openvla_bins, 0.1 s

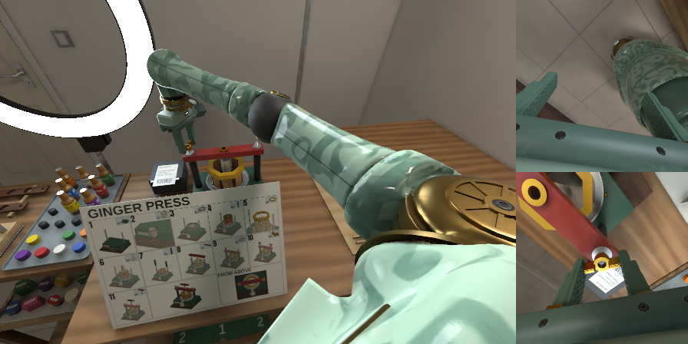R -211 -81 632, 0 75 67, -35 62 -70, 43. L -310 647 238, 1 75 66, 70 -47 53, 110. Base. Head -45 41. Camera 1424, 0 -75 -66

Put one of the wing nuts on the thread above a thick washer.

128 129 128 128 128 128 76 128 128 128 128 128 128 255 128 128 128 128 128
